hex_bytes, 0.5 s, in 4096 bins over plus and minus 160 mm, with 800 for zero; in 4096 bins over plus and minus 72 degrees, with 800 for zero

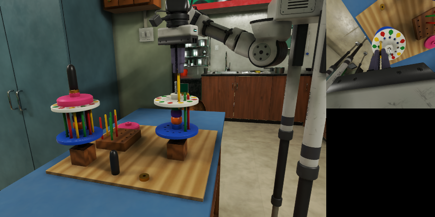R 44 46 650, 0 100 0, -83 0 55, 7. Base. Camera 1172, -1 25 97, 100 4 0

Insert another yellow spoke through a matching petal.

7F47F5B95800800800FFF800800800
